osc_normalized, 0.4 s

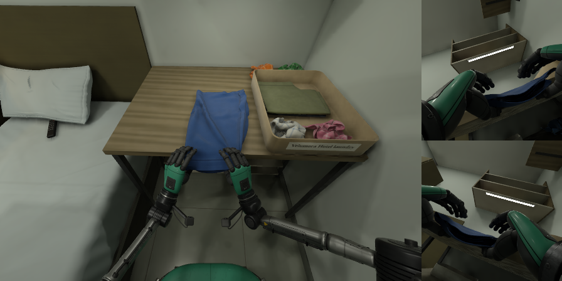R 492 -43 781, 88 47 -10, 10 1 99, 51, tips 15 14 124, 21 79 125, 4 80 125, -13 79 122, -27 81 109. L 496 62 785, 88 -47 -9, -10 0 -99, 49, tips 15 -15 124, 21 -78 125, 4 -80 125, -12 -78 122, -27 -79 109. Base. Head 0 40. Camera 149 0 1271, 66 0 -75, 0 -100 0

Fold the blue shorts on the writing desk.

[-0.030, -0.002, 0.031, 0.001, 0.063, -0.002, 0.21, 0.001, 0.029, 0.000, 0.000, -0.038, 0.000, 0.000, -0.038, 0.000, 0.000, -0.027, 0.000, 0.000, -0.029, -0.001, -0.032, -0.003, 0.031, -0.001, 0.058, 0.015, 0.24, -0.002, -0.029, 0.000, 0.000, 0.038, 0.000, 0.000, 0.038, 0.000, 0.000, 0.030, 0.000, 0.000, 0.033, 0.000, 0.000, 0.000, 0.000, 0.000, 0.000]
